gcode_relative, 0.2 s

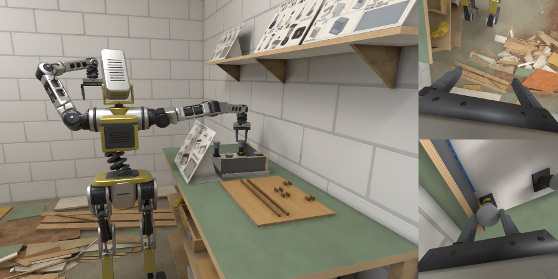R 197 -767 964, 0 0 -100, 26 97 0, 48. L 374 153 1246, 0 0 -100, 0 100 0, 110. Base. Camera -1457 -51 1371, 94 -28 -22, -28 -96 1

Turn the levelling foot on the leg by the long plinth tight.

T1 G91 G1 X0.7 Y0.2 Z-0.1 A-0.4 B0.0 C-22.6 S44.0
